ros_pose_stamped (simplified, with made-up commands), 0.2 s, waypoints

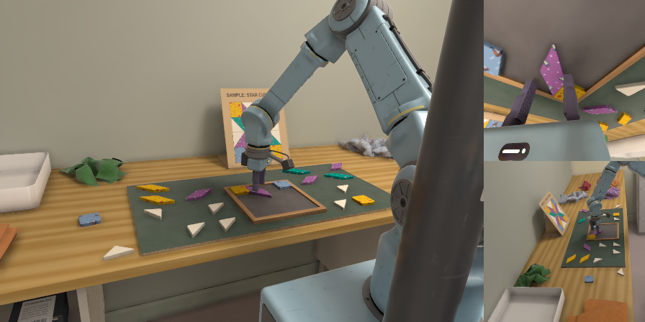R 562 44 43, 0 1 -100, -72 70 0, 45. Base. Camera -214 424 405, 87 -37 -32, -38 -92 4
pose: {position: {x: 0.5620, y: 0.0439, z: 0.0429}, orientation: {x: -0.388, y: 0.922, z: 0.002, w: 0.001}}
gripper: {position: 0.0448}
base: {forward: 0.0000, left: 0.0000, turn_left: 0.000}

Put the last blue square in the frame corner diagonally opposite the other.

pose: {position: {x: 0.5614, y: 0.0609, z: 0.0559}, orientation: {x: -0.404, y: 0.915, z: 0.002, w: 0.001}}
gripper: {position: 0.0521}
base: {forward: 0.0000, left: 0.0001, turn_left: 0.000}
